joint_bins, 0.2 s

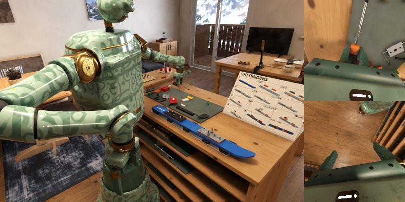R joints 11 88 -29 134 100 -90 73, 282 -371 175, 1 0 -100, -1 100 0, 110. L joints -33 64 31 63 101 -88 135, 181 724 67, 0 0 -100, -51 -86 0, 26. Torso joints 439. Base. Camera 530 -735 653, -35 83 -44, 93 37 -4

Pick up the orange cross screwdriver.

128 128 128 128 128 128 128 255 121 129 136 133 130 124 132 0 128 128 128 128
